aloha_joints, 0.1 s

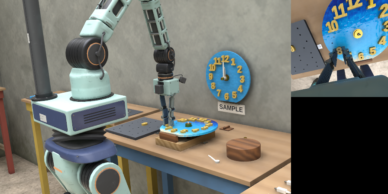R joints -4 38 5 123 -8 19 13, 415 61 77, 0 1 -100, 4 -100 -1, 19. Torso joints 420. Base. Camera -623 -1126 535, 60 77 -21, 77 -63 -8
[-0.073, 0.668, 0.085, 2.152, -0.133, 0.331, 0.222, 0.14, 0.420, 0.000, 0.000, 0.000]

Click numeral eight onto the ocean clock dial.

[-0.078, 0.673, 0.077, 2.156, -0.138, 0.322, 0.223, 0.00, 0.419, 0.000, 0.000, 0.000]
